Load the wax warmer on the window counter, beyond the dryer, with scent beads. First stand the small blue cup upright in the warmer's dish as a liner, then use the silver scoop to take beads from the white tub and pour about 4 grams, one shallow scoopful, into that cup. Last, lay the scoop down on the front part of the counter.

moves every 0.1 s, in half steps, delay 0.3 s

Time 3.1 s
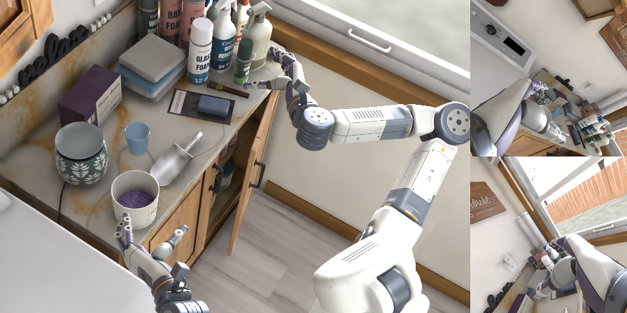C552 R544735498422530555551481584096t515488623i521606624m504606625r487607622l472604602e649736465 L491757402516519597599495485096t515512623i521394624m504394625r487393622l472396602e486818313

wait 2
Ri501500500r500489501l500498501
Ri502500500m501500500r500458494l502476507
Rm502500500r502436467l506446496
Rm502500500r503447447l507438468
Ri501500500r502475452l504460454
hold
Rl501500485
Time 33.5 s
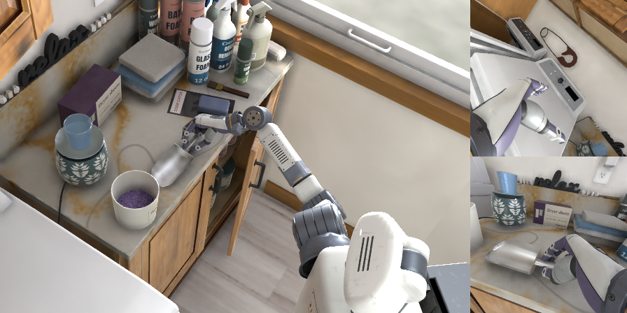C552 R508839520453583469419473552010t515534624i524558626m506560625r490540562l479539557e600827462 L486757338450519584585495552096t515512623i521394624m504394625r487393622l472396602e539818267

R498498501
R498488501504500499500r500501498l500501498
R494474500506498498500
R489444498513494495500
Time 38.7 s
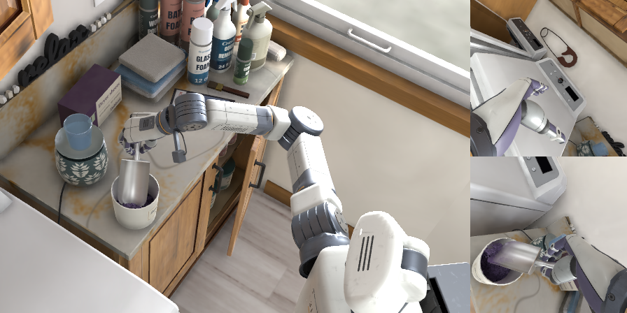C552 R474790478489597521401489494010t515534624i524558626m506560625r490543555l478542551e575779493 L485758338450519584585495552096t515512623i521394624m504394625r487393622l472396602e539818267

R500474511496500499500
hold
R501496502
hold
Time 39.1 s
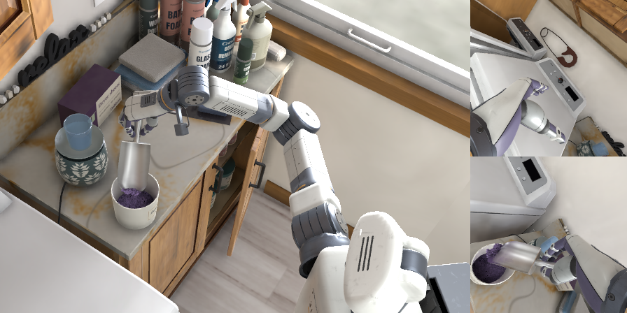C552 R474780482489598515401489495010t515534624i524558626m506560625r490543555l478542551e572777493 L485757338450519584585495552096t515512623i521394624m504394625r487393622l472396602e539818267

hold
Rt501520493m500491496
hold
hold
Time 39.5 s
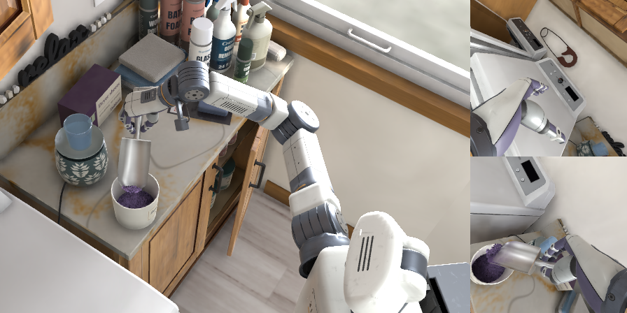C552 R474779483489598514401490495010t515534624i524558626m506560625r490543555l478542551e572776493 L486757338450519584585495552096t515512623i521394624m504394625r487393622l472396602e539818267

hold
hold
R502490506498506501500
R504478511496512499500
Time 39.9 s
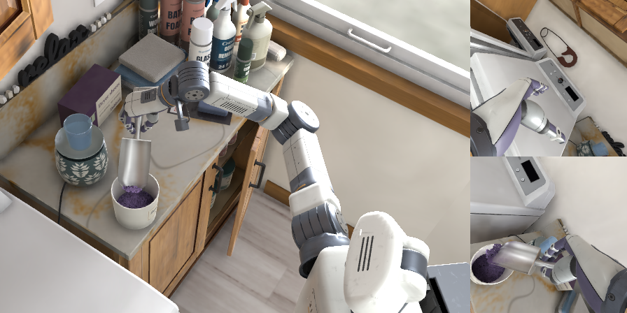C552 R474779483489598514401489495010t515534624i524558626m507560625r490543555l478542551e572776493 L486757338450519584585495552096t515512623i521394624m504394625r487393622l472396602e539818267

R505460521491524499500
R508450529489532498500
R501442540486538496500
R492440549486538496500
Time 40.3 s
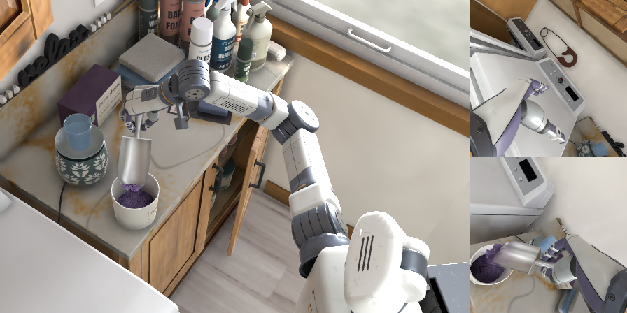C552 R475777484490599513401489500010t515534624i524558626m507560625r490543555l478542551e571775493 L486757338450519584585495552096t515512623i521394624m504394625r487393622l472396602e539818267

R471448568487532498500
R450460581489524500500
R433474592
R421484594497506499500
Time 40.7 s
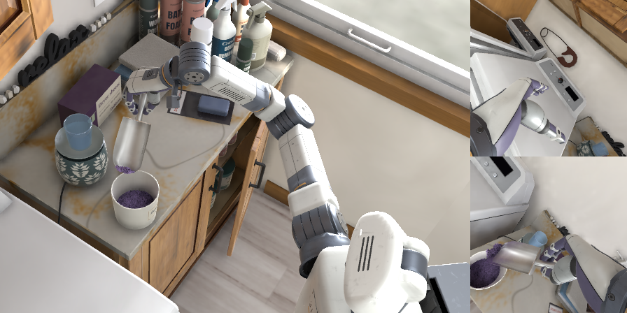C552 R475767490493600507403492521010t515534624i524557626m507560625r490543555l478542551e567770493 L486757338450519584585495552096t515512623i521394624m504394625r487393622l472396602e539818267

R417490589502500499500
R414490581508500499500
R417490565516500497500e421434462
R424490548523500494500
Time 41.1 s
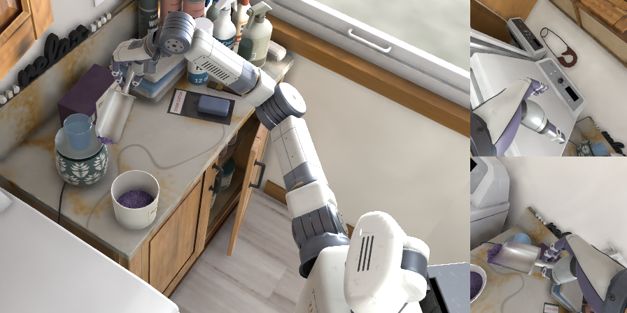C552 R462761508495600502406495533010t515534624i524557626m507560625r490543555l478542551e556755491 L486757338449519584585495552096t515512623i521394624m504394625r487393622l472396602e539818267

R440494528521500495500
R459496515518498496500
R479498505
hold
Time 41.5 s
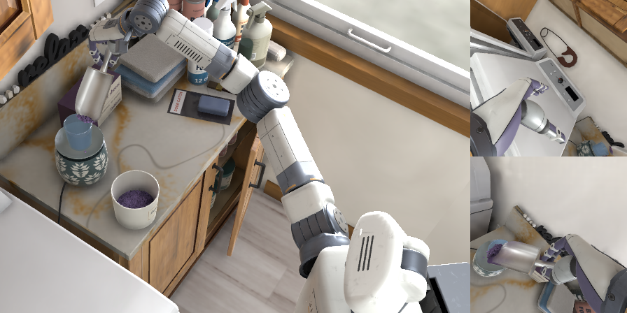C552 R447760520498599511405495532010t515534624i524557626m507560625r490543555l478542551e542744483 L486758338449519584585495552096t515512623i521394624m504394625r487393622l472396602e539818267

R498500501503500501500
hold
hold
hold
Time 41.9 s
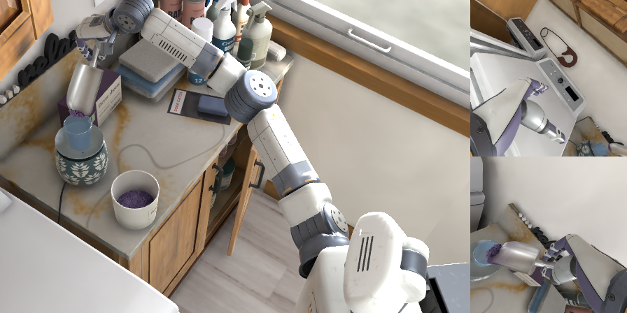C552 R444759521500599516405495531010t515534624i524557626m507560625r490543555l478542551e539742481 L485757338450519584585495552096t515512623i521394624m504394625r487393622l472396602e539818267

hold
hold
hold
R498494494506500498500
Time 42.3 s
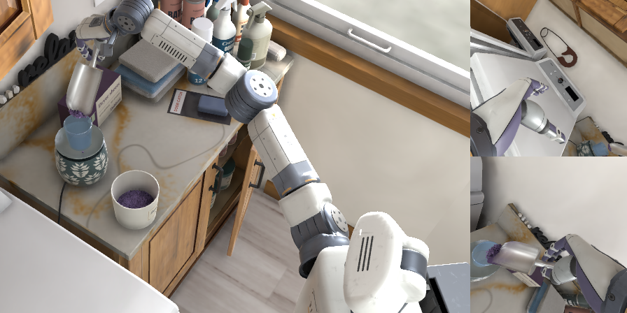C552 R443759521499598517405494531010t515534624i524557626m507560625r490543555l478542551e539743482 L485757338450519584585495552096t515512623i521394624m504394625r487393622l472396602e539818267

R495490485513500493500t503520493m499491496
R489482470524500489500
R485480457531500487500
R482480449538502487500
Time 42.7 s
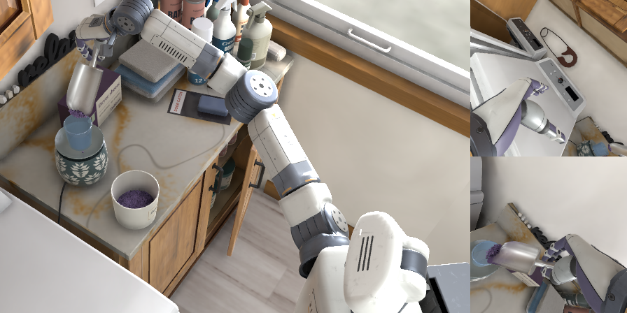C552 R443759521501598521405494531010t515534624i524557626m507560625r490543555l478542551e539742481 L486757338450519584585495552096t515512623i521394624m504394625r487393622l472396602e539818267

R481484447539502484500
R479488446541500483500
R479492446541500483500
R478496444541500483500
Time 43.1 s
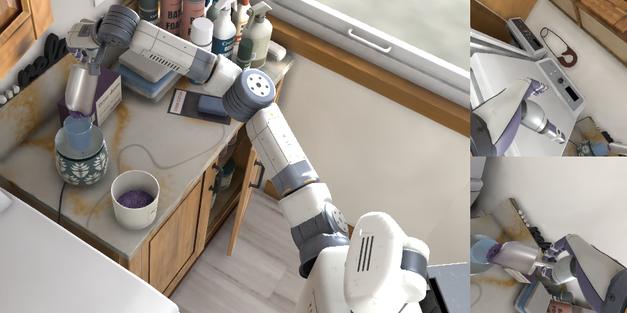C552 R440755513509590542405496531010t516534624i524558626m507560625r490543555l478542551e536739479 L486757338450519584585495552096t515512623i521394624m504394625r487393622l472396602e539818267

R481500445537500485500
R481504447535500485500
R483506451534500488500
R481508454534500488500
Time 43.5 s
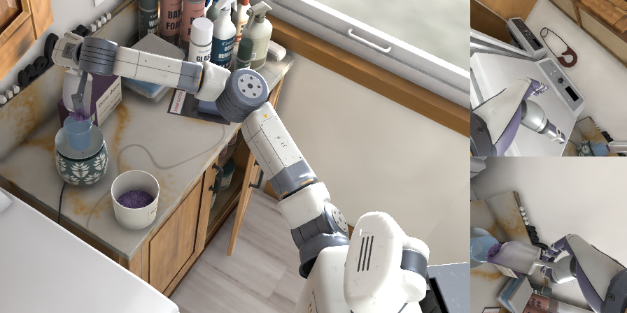C552 R437753504518575564405498530010t516534624i524558626m507560625r490543555l478542551e531735474 L485757338450519584585495552096t515512623i521394624m504394625r487393622l472396602e539818267

R481510454534500488500
R483514453533500486500
R483514453531500487500
R487514462526500489500e469504473
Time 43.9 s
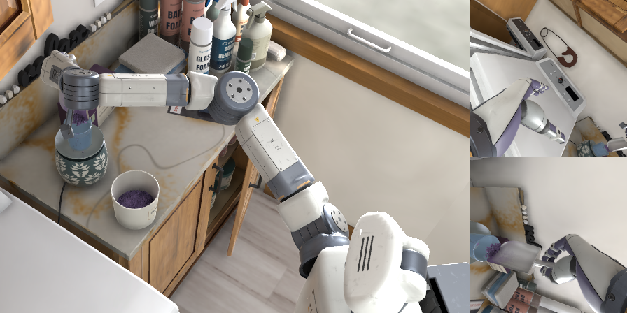C552 R434754495523557579404499529010t516534624i524558626m507560625r490543555l478542551e526733468 L486757338450519584585495552096t515512623i521394624m504394625r487393622l472396602e539818267

R491512474521500493500
R495508487
R499504496506500498500
hold
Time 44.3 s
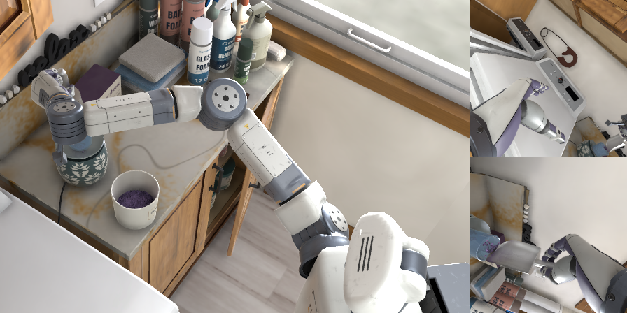C552 R431756488527541587404501529010t516534624i524558626m507560625r490543555l478542551e520733463 L485757338450519584585495552096t515512623i521394624m504394625r487393622l472396602e539818267

hold
hold
hold
hold
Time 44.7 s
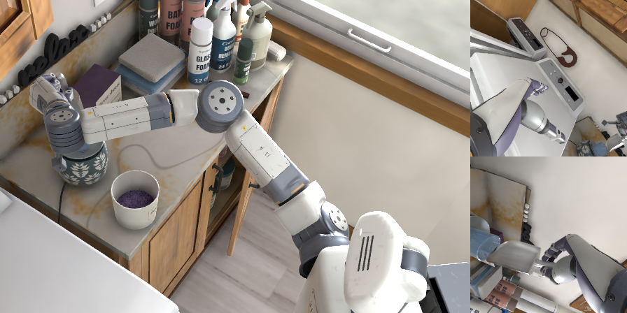C552 R431757488527538588404501529010t516534624i524558626m507560625r490543555l478542551e520733462 L486757338450519584585495552096t515512623i521394624m504394625r487393622l472396602e539818267

hold
hold
hold
hold
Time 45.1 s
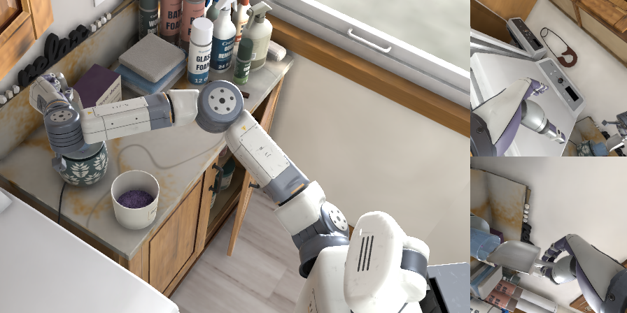C552 R431757488527538588404501529010t516534624i524558626m507560625r490543555l478542551e520733462 L486757338450519584585495552096t515512623i521394624m504394625r487393622l472396602e539818267

hold
hold
R510490505495500504500
R522480509490500508500
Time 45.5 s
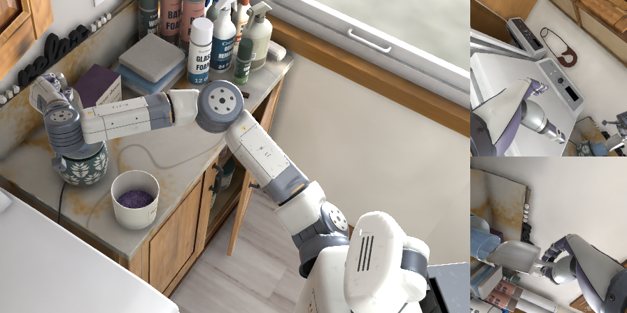C552 R431757488527538588404501529010t516534624i524558626m507560625r490543555l478542551e520733462 L485757338450519584585495552096t515512623i521394624m504394625r487393622l472396602e539818267

R543464521479500514500t501520493
R559458530472500516500
R573462538465500521500
R578476540463500522500
R579500542463500522500
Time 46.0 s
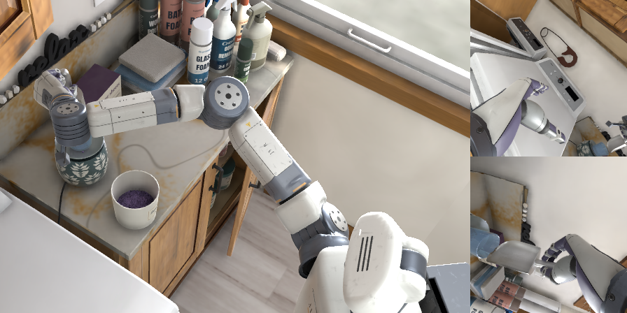C552 R435753490525547585404498529010t515534624i524558626m507560625r490543555l478542551e527732469 L485758338450519584585495552096t515512623i521394624m504394625r487393622l472396602e539818267

R579516542463502522500
R580532541463502522500
R580538541463500522500
R580546541463500522500
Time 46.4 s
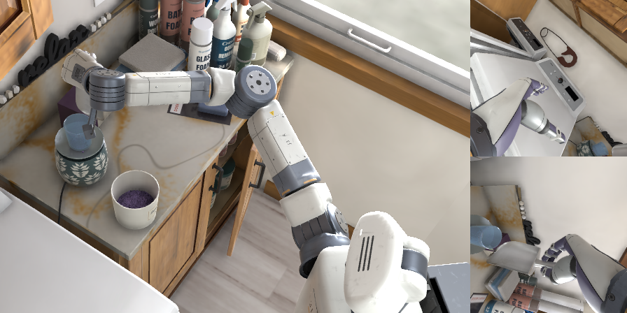C552 R449750497516569571405491530010t515534624i524557626m507560625r490543555l478542551e543739483 L486757338450519584585495552096t515512623i521394624m504394625r487393622l472396602e539818267

R579552542463500522500
R578560540461500522500
R575566539463500522500e571626509
R573572538463500522500
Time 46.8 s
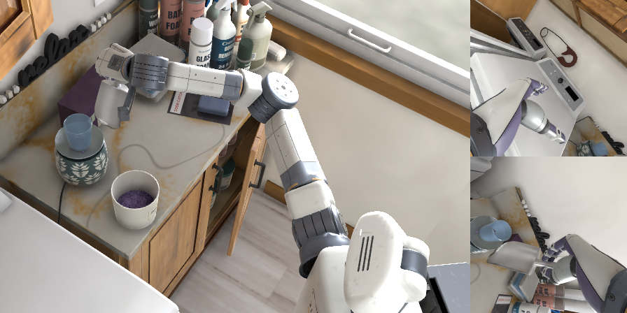C552 R464759504505585552407485533010t515534624i524557626m507560625r490543555l478542551e558759492 L486757338450519584585495552096t515512623i521394624m504394625r487393622l472396602e539818267

R573578538463502522500
R570584535461500522500
R566590532463500522500
R564598530463500522500e556612455
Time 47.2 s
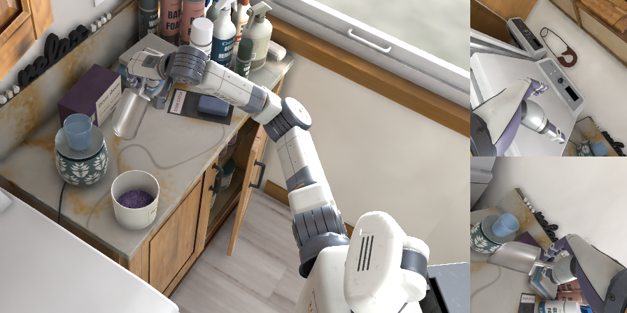C552 R478772511492595530409480537010t515534624i524557626m507560625r490543555l478542551e571783492 L486757338450519584585495552096t515512623i521394624m504394625r487393622l472396602e539818267

R561604529463500522500e553606447
R560610525461500522500e549600440
R557614522463500522500e540592435
R554618519463500522500
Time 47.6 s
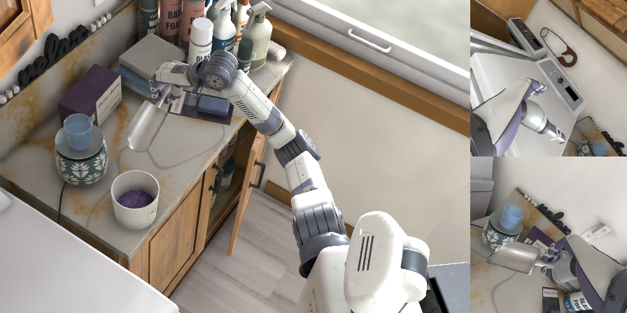C552 R488787515480597510412477542010t515534624i524557626m507560625r490543555l478542551e579800486 L486757338450519584585495552096t515512623i521394624m504394625r487393622l472396602e539818267

R550620516463500522500
R547620513463500522500
R542620511466500518500
R532604506474500516500
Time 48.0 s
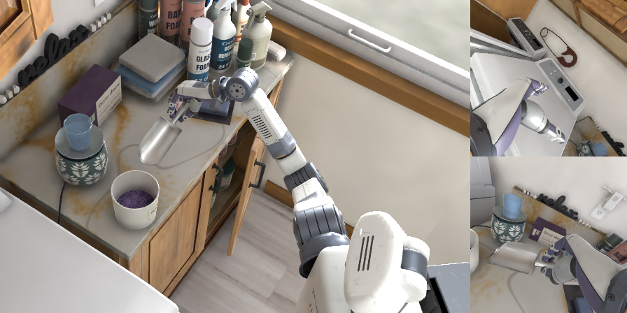C552 R500811519464592483416476548010t515534624i524557626m507560625r490543555l478542551e588821471 L486757338450519584585495552096t515512623i521394624m504394625r487393622l472396602e539818267

R520586502482500510500
R511558500
R504538501
R502518499
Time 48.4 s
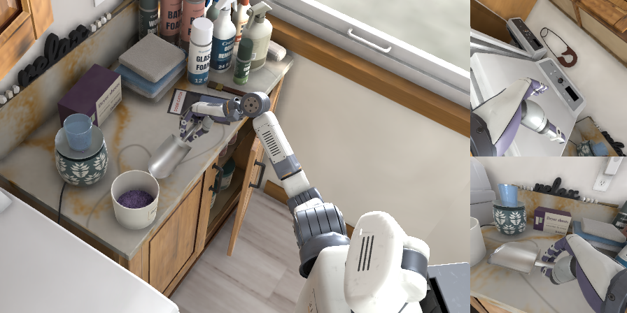C552 R507831520454582466419476553010t515534624i524557626m506560625r490543555l478542551e590830461 L486757338450519584585495552096t515512623i521394624m504394625r487393622l472396602e539818267

hold
hold
hold
R500500500t501510497i499495498m500495498
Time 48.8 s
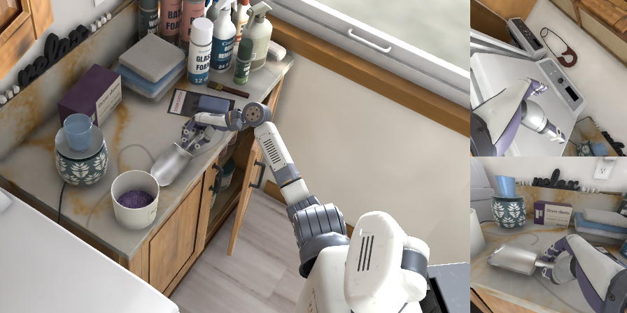C552 R507838520453580464419476554010t515534624i524557626m506560625r490543555l478542551e590831459 L486757338450519584585495552096t515512623i521394624m504394625r487393622l472396602e539818267

Rt500499500i500499500m500499500
Rt500498500i500502500m500502500
Rt500496500i500504500m500504500
Rt500491500i500513500m500511500r500499502l500499501
Rt500481500i500519500m500520500r500498506l501498505
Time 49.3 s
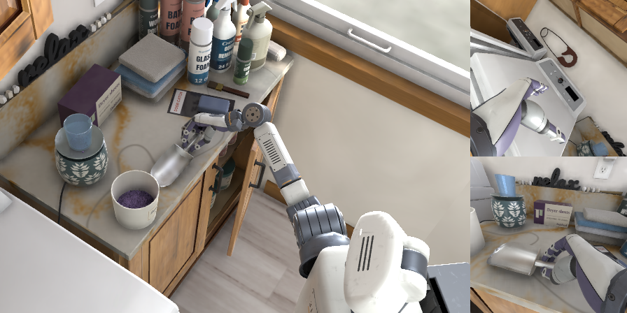C552 R507838520453581464419476554011t515533624i524558626m507560625r490543555l478542551e590831459 L486757338450519584585495552096t515512623i521394624m504394625r487393622l472396602e539818267

Rt500484500i500518500m500516500r500499504l500499504
Rt500490500r500498504l501498504
Rr500499505l500499504
Rl501499504
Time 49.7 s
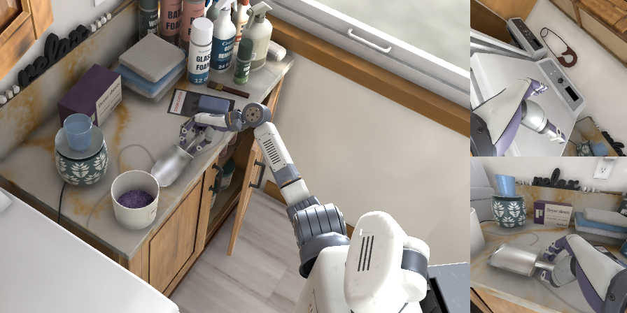C552 R507838520453581464419476554040t515519625i524573626m507575625r490541559l479540553e590831459 L486757338450519584585495552096t515512623i521394624m504394625r487393622l472396602e539818267

Rr500500504
hold
Rl500500501
hold
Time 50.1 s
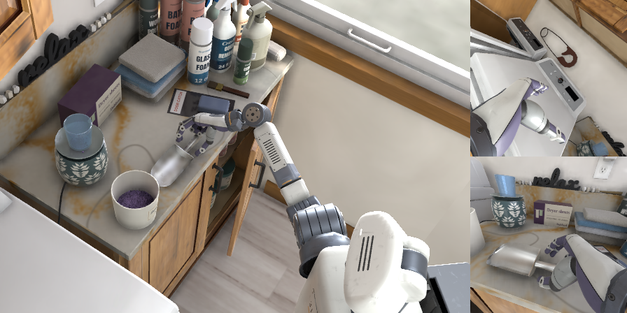C552 R507838520453581464419476554052t514513625i524580626m507580625r490540564l479539558e590831459 L486757338450519584585495552096t515512623i521394624m504394625r487393622l472396602e539818267

hold
R500498500
R501496502
R503492503
R506484506
R512472511
R520456514
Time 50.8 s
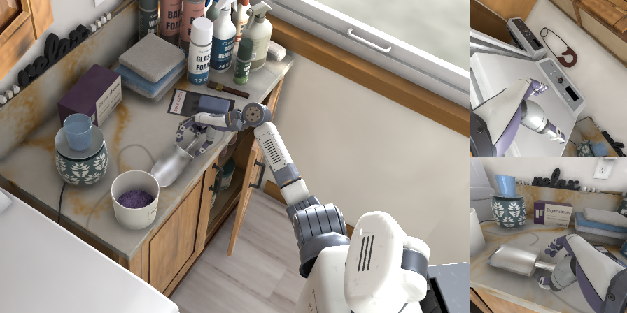C552 R507838520453581464419476554052t514513625i524580626m507580625r490540566l479539559e590831460 L486757338450519584585495552096t515512623i521394624m504394625r487393622l472396602e539818267

R526440520
R531430523
R532424525
R531430523
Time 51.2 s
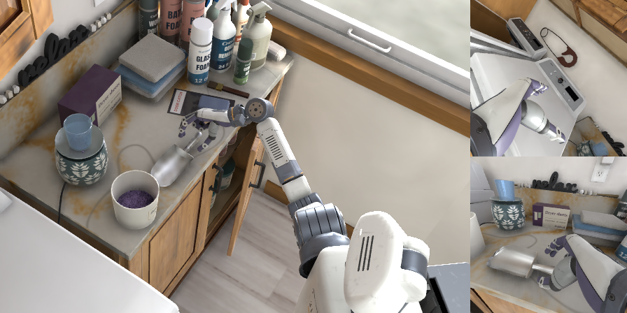C552 R510832522453581464419476554052t514513625i524580626m507580625r490540566l479539559e591828463 L486757338450519584585495552096t515512623i521394624m504394625r487393622l472396602e539818267

R526438520
R521454516
R515470512
R508484506
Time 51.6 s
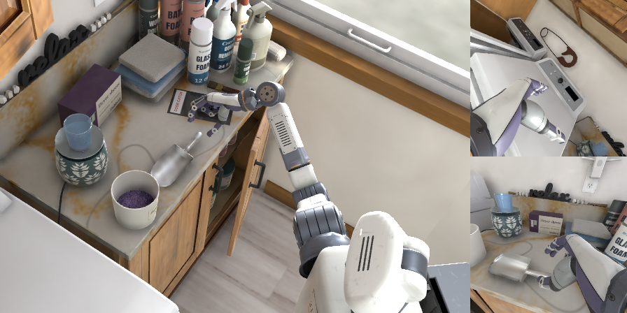C552 R515820526453581464419476554052t514513625i524580626m507580625r490540566l479539559e593824468 L486757338450519584585495552096t515512623i521394624m504394625r487393622l472396602e539818267

hold
R500498500
hold
hold
